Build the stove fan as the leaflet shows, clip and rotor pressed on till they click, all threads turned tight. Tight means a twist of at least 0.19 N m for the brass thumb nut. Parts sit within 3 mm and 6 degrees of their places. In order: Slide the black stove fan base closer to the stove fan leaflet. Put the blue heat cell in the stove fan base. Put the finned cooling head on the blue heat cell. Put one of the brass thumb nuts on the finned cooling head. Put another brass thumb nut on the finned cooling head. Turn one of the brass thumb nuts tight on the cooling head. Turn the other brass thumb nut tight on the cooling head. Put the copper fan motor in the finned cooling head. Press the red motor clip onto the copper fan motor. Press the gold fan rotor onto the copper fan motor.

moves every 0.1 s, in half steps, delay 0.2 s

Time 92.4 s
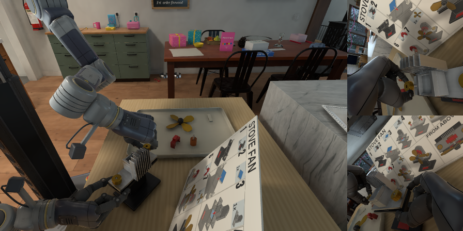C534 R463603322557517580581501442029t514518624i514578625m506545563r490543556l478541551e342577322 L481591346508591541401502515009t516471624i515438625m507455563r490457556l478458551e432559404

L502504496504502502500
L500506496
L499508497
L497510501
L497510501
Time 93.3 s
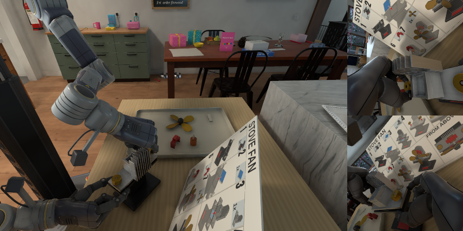C534 R463603322557517580581501442029t514518624i514578625m506545563r490543556l478541551e342577322 L481595345508590543401501515009t514471624i515438625m507455563r490457556l478458551e432559403

Lt500501500i500499500
Lt500502500i500497500
Lt500503500i500496500
Lt500505500i499493500m500500502r500501501l500501501
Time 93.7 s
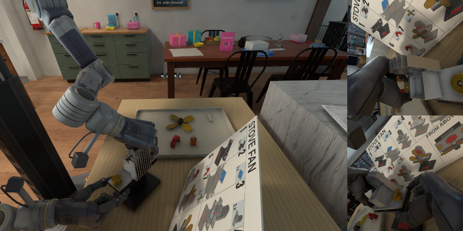C534 R463603322557517580581501442029t514518624i514578625m506545563r490543556l478541551e342577322 L481596345508590543401501515012t514473624i515437625m507455563r490457556l478458551e432559403

Lm500501505r500500503
Lt501502500i500496500m500501506r500502506l500501504
Lm499500506r500501503l501501504
Lm499500506r500503504l501501506
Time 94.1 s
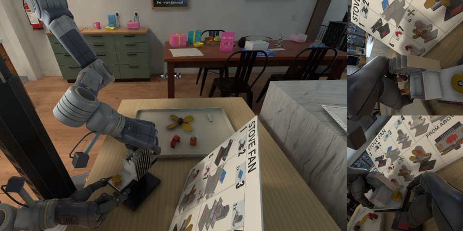C534 R463603322557517580581501442029t514518624i514578625m506545563r490543556l478541551e342577322 L481596345508590543401501515020t514478624i515430625m507456566r490457558l478459552e432559403

Lm500501504r500502504
Lm500501503l500500503
Ll500500502
Lm500500501r500499501
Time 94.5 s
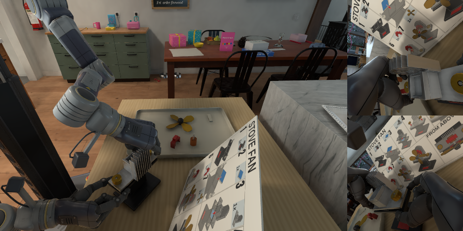C534 R463603322557517580581501442029t514518624i514578625m506545563r490543556l478541551e342577322 L481596345508590543401501515020t515478624i515429625m506456573r490461564l479461558e432559403

Lr500499501
L498498504495500502500
L498498506486500503500m500500501r500500501
L498500506476500505500
L499500508470500505500e495524543
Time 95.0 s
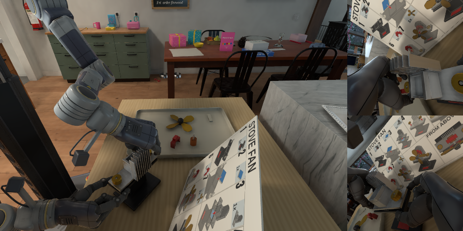C534 R463603322557517580581501442029t514518624i514578625m506545563r490543556l478541551e342577322 L481596345507592538401501516020t515478624i515429625m506457574r490460566l479461559e431560405

L499498508467500506500
L499500508467500506500
L499500508470500505500t500498500i500502500
L497498507474500505500t501493499i501507499m500500498r500500499l500500499
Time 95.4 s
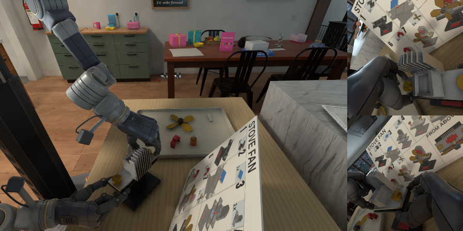C534 R463603322557517580581501442029t514518624i514578625m506545563r490543556l478541551e342577322 L481596345503598518401500515020t515478624i515429625m506457574r490460566l479461559e430564412

L498498506481500503500t500498500i500502500m500499500r499500500l501500500
L499500502491500501500t500501500i499499500
Lm500500501r500500501l500500501
hold
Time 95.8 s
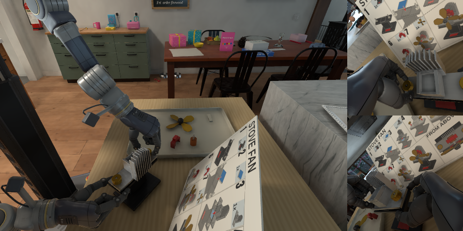C534 R463603322557517580581501442029t514518624i514578625m506545563r490543556l478541551e342577322 L481596346500600500401500516015t515474624i516432625m506456574r490460566l479461559e425569419

L497498501
Lt500495500i500505500
hold
L496500500500518500500i500505500
L496500500499560502500t500493498i501507498r500500499l501500499
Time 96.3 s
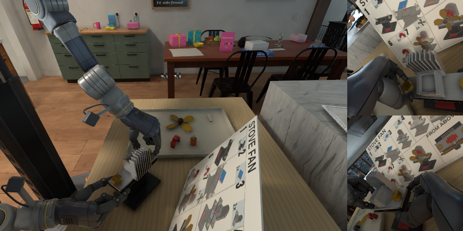C534 R463603322557517580581501442029t514518624i514578625m506545563r490543556l478541551e342577322 L481596346500600500401500516014t515474624i515433625m506457574r490460566l478461560e425569419

L497500503499592502500t502483495i503518494m500500497r500500497l501500497
L498498504500604500500t502475491i504526490
L501496503498592499500t500486496i502515496m500500499r500500499l500500499e523490533
L501496503498554499500t499499500i500501500m500500502r500500502l500500502
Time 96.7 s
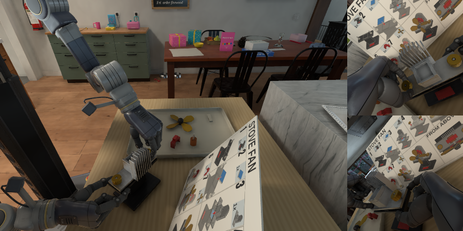C534 R463603322557517580581501442029t514518624i514578625m506545563r490543556l478541551e342577322 L480596346499600501428498569007t517469623i515437625m507457572r490460564l479461557e425571427

L501496503498504499500t499503500i500497500l500500502
L499498502500446500500t499503500i500497500
L497500501500408500500i500498500
L496500498501396498500
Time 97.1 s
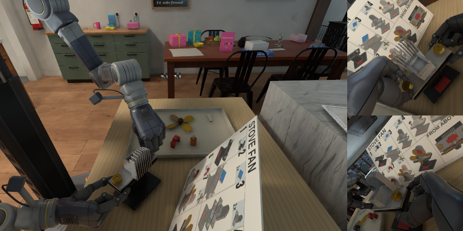C534 R463603322557517580581501442029t514518624i514578625m506545563r490543556l478541551e342577322 L481596346499600500437499578011t517471624i515435625m507457574r490460566l479461559e427570429

L498498499503392499500
L500496500501392498500i500499500
L500498500501392498500e524462419
L498498499502392501500
